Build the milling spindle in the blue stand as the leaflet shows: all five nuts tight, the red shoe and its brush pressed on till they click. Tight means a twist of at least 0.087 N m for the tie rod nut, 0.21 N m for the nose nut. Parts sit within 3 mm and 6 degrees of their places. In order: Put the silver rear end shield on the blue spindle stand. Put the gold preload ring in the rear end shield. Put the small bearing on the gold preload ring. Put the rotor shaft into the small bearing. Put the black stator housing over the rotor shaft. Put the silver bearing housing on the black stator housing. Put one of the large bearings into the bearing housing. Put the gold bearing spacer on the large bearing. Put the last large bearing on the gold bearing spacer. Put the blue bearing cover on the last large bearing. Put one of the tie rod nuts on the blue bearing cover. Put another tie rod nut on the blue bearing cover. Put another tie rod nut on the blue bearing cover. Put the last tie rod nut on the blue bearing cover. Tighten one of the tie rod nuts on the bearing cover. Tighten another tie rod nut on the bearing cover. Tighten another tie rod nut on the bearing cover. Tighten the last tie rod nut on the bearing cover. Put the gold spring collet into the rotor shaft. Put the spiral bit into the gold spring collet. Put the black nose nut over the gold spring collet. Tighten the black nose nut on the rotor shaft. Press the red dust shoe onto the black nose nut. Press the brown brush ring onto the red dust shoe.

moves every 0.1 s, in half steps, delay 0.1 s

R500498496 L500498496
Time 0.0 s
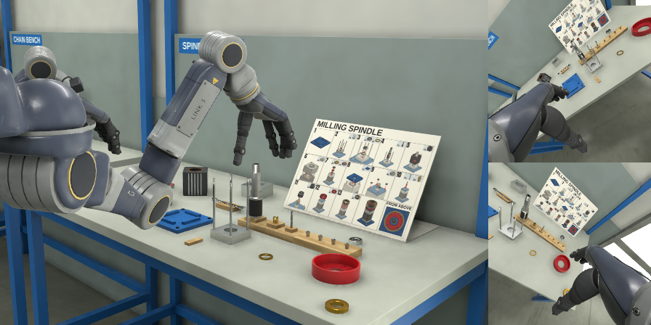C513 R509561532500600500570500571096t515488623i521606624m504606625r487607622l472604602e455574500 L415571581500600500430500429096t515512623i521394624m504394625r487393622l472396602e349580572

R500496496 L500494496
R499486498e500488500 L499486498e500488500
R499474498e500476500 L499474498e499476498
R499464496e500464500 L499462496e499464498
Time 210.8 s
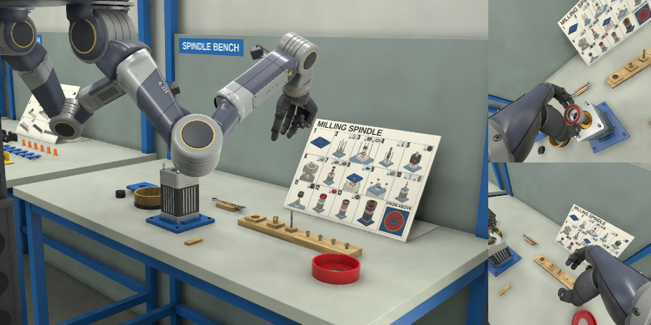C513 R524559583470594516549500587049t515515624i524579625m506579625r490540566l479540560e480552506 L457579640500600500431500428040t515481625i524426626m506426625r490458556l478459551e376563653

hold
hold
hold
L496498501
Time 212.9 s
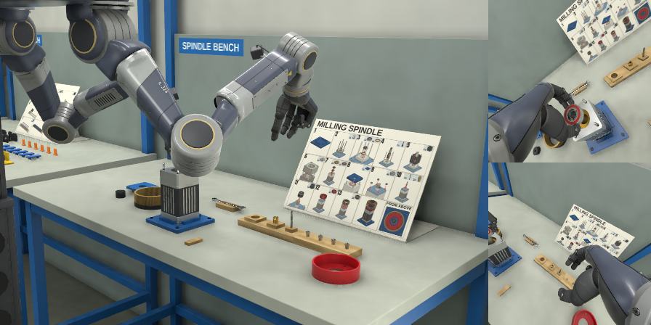C513 R524559583470594516549500587049t515515624i524579625m506579625r490540566l479540560e480552506 L457582640501600498431500428040t515481625i524426626m506426625r490458556l478459551e373565652

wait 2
L497514499
L497530499e483506496
L496534500e481508494
L496530501e484510491
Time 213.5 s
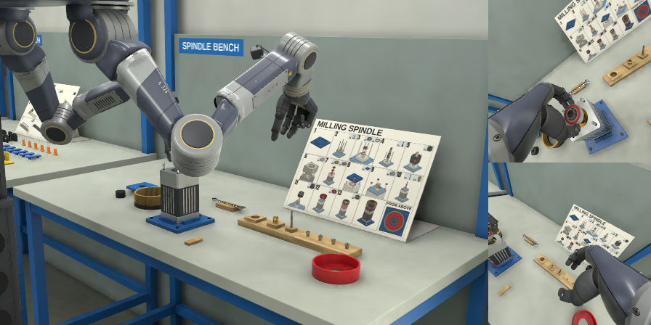C513 R524559583470594516549500587049t515515624i524579625m506579625r490540566l479540560e480551506 L457586640501600498431499428040t515481625i524426626m506426625r490458556l478459551e372566651

L496526500e488510492
L497518499t501490498i500505499m500505499
L497508499t500497500i500502500m500502500
Lt500501500i500499500m500499500
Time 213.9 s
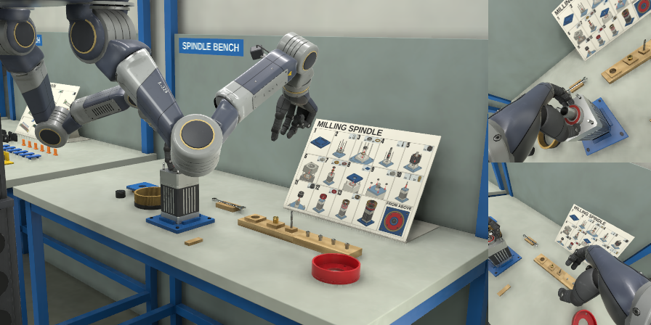C513 R524559583470594516549500587049t515515624i524579625m506579625r490540566l479540560e480552506 L457592640501600498431500428040t515482624i524426626m506427625r490458556l478459551e369568649

Lt500502500i500497500m500498500
Lt500503500i500496500m500496500
Lt500504500i500496500m500495500
Lm500495500
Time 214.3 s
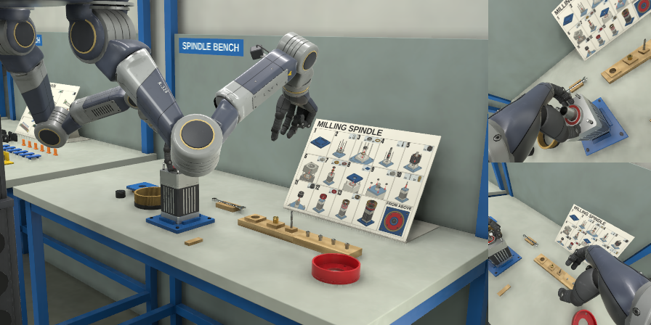C513 R524559583470594516549500587049t515515624i524579625m506579625r490540566l479540560e480552506 L457592640501600498431500428046t514484625i524423626m506424625r490458556l478459551e369568649

Lm500496500
Lm500497501
Li500499500
Lm500498501
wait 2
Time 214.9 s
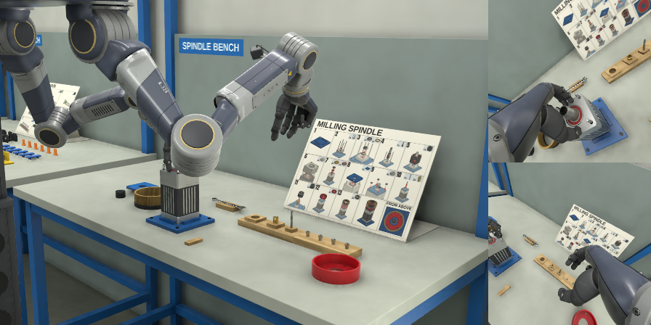C513 R524559583470594516549500587049t515515624i524579625m506579625r490540566l479540560e480552506 L457592640501600499431500428052t514487625i524420626m506421625r490458556l478459551e369568649

L496476501
L496454506t500504500i500495500m500493500r500501502l500501501
L486456525t500512500i500487500m500487500r501503503l501502505
L473474547t501520500i500480500m500481500r500502506l500501504
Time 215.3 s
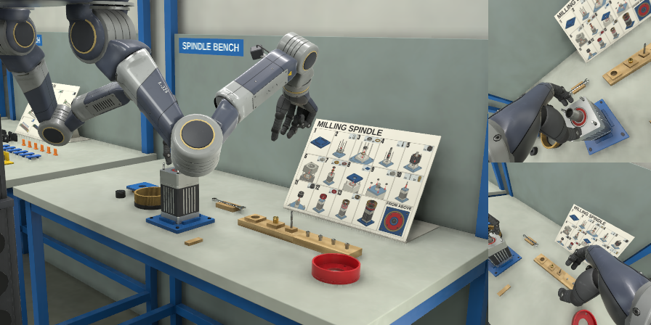C513 R524559583470594516549500587049t515515624i524579625m506579625r490540566l479540560e480552506 L456585642501600498431500428062t514491625i524415626m506414626r490459558l478460552e370566651

L461502566t501519499m500483500r500501504l501502504e446504505
L454524577i499492500r500500503l500501504e430510496
L452534582t500504499i500496499m500496499r500500502l501501504
L454536583502500499500r500500502l500499503
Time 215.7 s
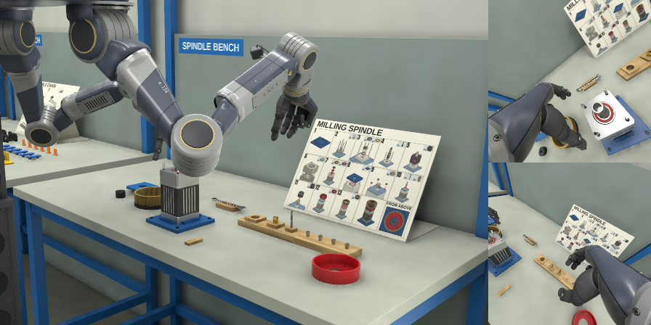C513 R524559583470594516549500587049t515515624i524579625m506579625r490540566l479540560e480552506 L448589658501600498431500428096t515509624i524398626m506397626r490460563l478461558e356568650

L456536583r500500502l501500502
L455534581i500497499r500500502e451502489
L454534581501500502500r500500502e456496495
L454534583e462494495
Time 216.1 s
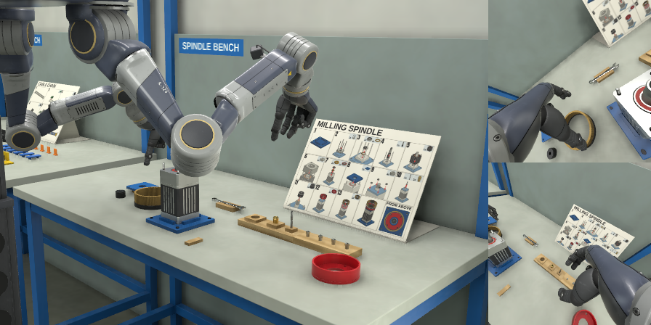C513 R524559583470594516549500587049t515515624i524579625m506579625r490540566l479540560e480552506 L440595674501600499431500428096t515510624i524400626m506397625r490460565l479461560e347570647

L454534583e467494497
L454534581502500499500e471492502
L454534581e474490510
L454534581
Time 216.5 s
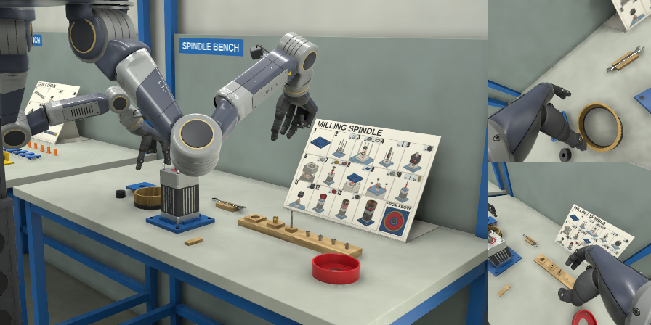C513 R524559583470594516549500587049t515515624i524579625m506579625r490540566l479540560e480552506 L429604695501600499430500428096t515510624i524399626m506397625r490460566l479461560e338568647

L454534583503500501500
L455536581
L459538573
L464538563
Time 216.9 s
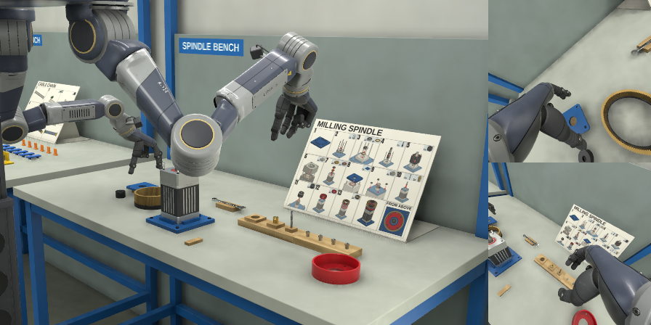C513 R524559583470594516549500587049t515515624i524579625m506579625r490540566l479540560e480552506 L421612710500600500430500428096t515510624i524399626m506397625r490460566l479461560e336565650

L479540536e499490513
L492538512
L497524499
hold
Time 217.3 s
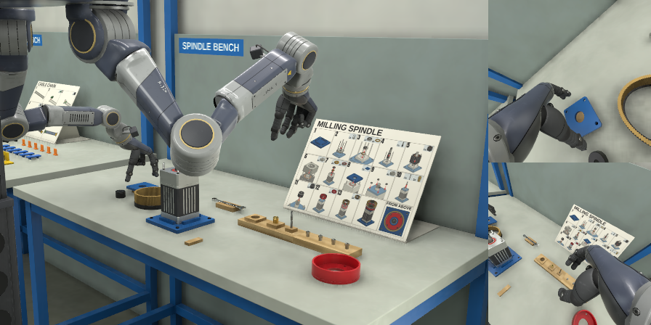C513 R524559583470594516549500587049t515515624i524579625m506579625r490540566l479540560e480552506 L417620717500600500430500428096t515510624i524399626m506397625r490460566l479461560e336564652

hold
hold
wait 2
L501498497
hold
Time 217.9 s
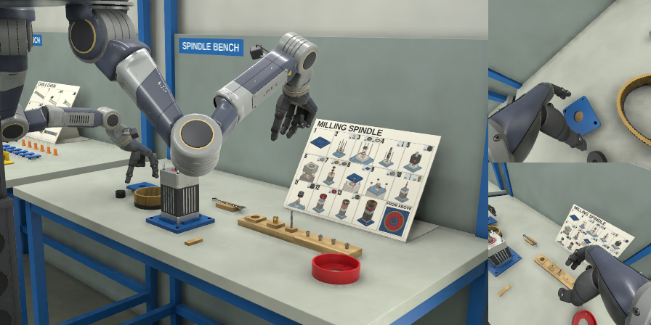C513 R524559583470594516549500587049t515515624i524579625m506579625r490540566l479540560e480552506 L417620717500600500430500428096t515510624i524399626m506397625r490460566l479461560e336564652

hold
hold
L497518499
L496536500
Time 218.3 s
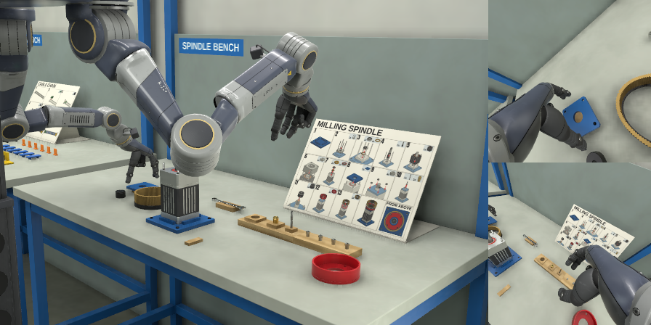C513 R524559583470594516549500587049t515515624i524579625m506579625r490540566l479540560e480552506 L417622717500600500430500428096t515510624i524399626m506397625r490460566l479461560e336564652

L496538500
L497528499
L499514498
hold
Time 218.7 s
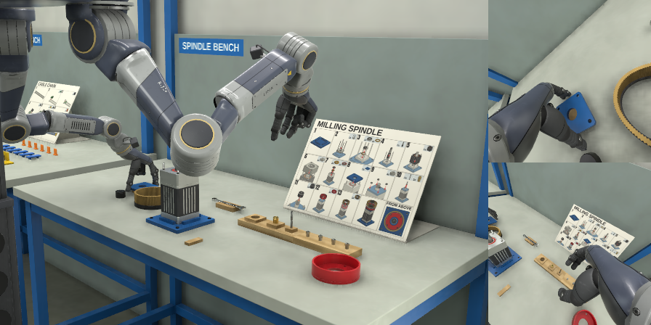C513 R524559583470594516549500587049t515515624i524579625m506579625r490540566l479540560e480552506 L417628717500600500430500428096t515510624i524399626m506397625r490460566l479461560e338565651

L497498499
Lt500494500i500501499m500505500
Li500502499
Lt500494500i500501499m500505500
Lt500494500m500505500
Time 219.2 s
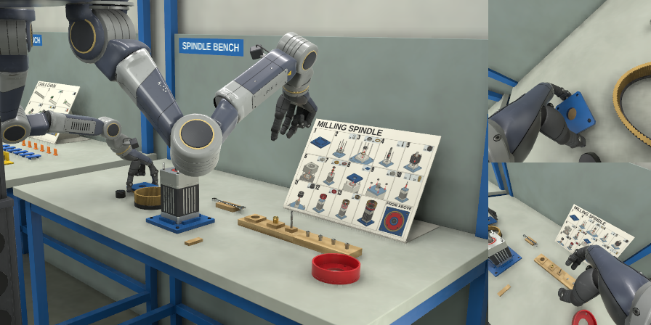C513 R524559583470594516549500587049t515515624i524579625m506579625r490540566l479540560e480552506 L417628717500600500430500428087t515504624i523402626m506402625r490460566l479461560e337565651

Lt500493500i500503499m500505500
Lt500494500i500505500m500505500
Lt500494500i500506500m500505500
Lt500499500i500506500m500501500
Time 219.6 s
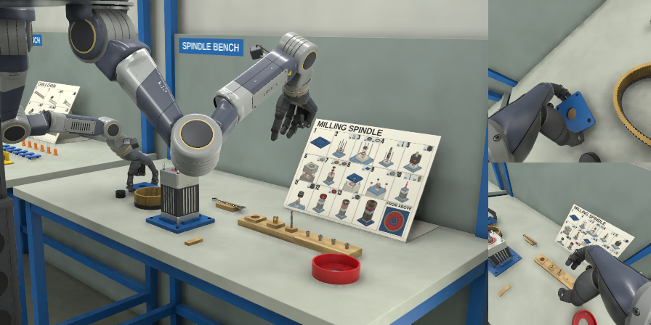C513 R524559583470594516549500587049t515515624i524579625m506579625r490540566l479540560e480552506 L417628717500600500430500428078t515498624i523406625m506406625r490460566l479461560e337565651

Lt500496500i500502500m500501500
Lt500490501i500503501m500504500r500499499l500499499
Lt500483501i500505501m500506500r500500497l500500497
Lt500482500i500508501m500508500l501500497
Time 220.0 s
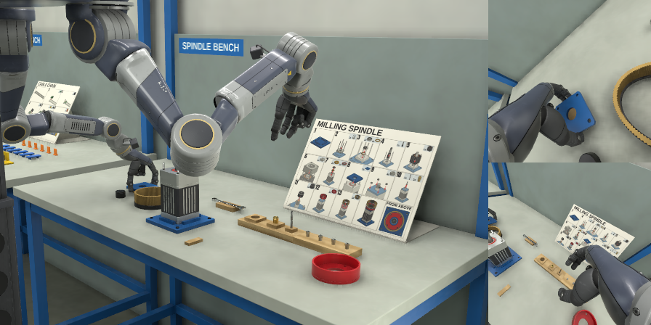C513 R524559583470594516549500587049t515515624i524579625m506579625r490540566l479540560e480552506 L417628717500600500430500428077t515498624i524406625m506406625r490460565l479461559e337565651

Lr500500497l501500497
L499498498t501484500r500500497l501499497
L499486498
L499472498r500500497l500500498
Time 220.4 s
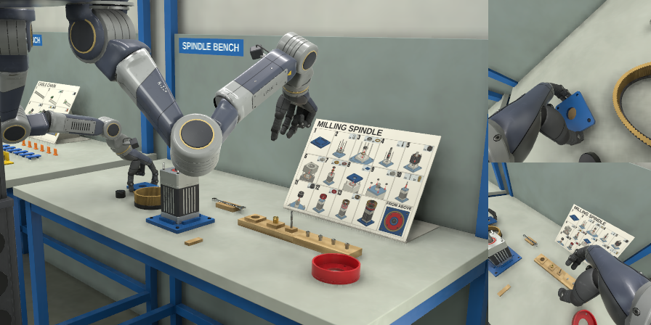C513 R524559583470594516549500587049t515515624i524579625m506579625r490540566l479540560e480552506 L417627717500600500430500428075t515496624i524406625m506406625r490460561l479460555e337565650

L498460501r500499497l500500498
L497456499
L496462500r500499498l500499498
L497470499e494490513
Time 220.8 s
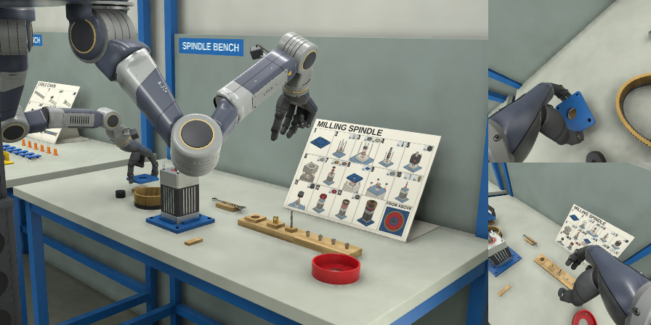C513 R524559583470594516549500587049t515515624i524579625m506579625r490540566l479540560e480552506 L417619717500600500430500428075t515496624i524406625m506406625r490459558l479460553e336564651

L497482499
Li499508501r499499499l500499499
L499498498
hold
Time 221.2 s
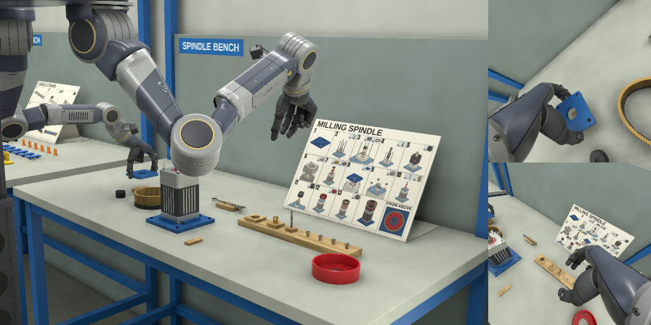C513 R524559583470594516549500587049t515515624i524579625m506579625r490540566l479540560e480552506 L417617717500600500430500428075t515496624i524406625m506406625r490458557l478459552e335563652

L500496496r500499499
L508488480
L519476459
L529462440
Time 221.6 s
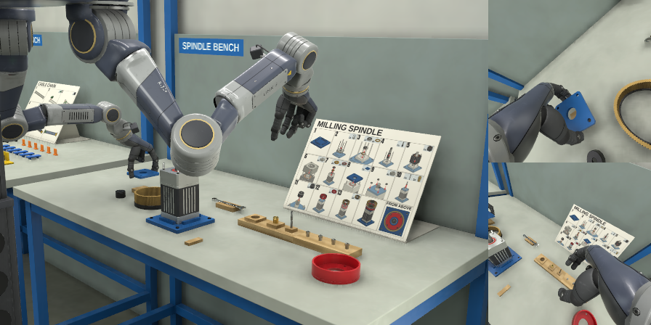C513 R524559583470594516549500587049t515515624i524579625m506579625r490540566l479540560e480552506 L419614713500600500430500428075t515496624i523406626m506406625r490458556l478459551e335565650

L535454427
L540452419e513510489
L542450418
L540450419
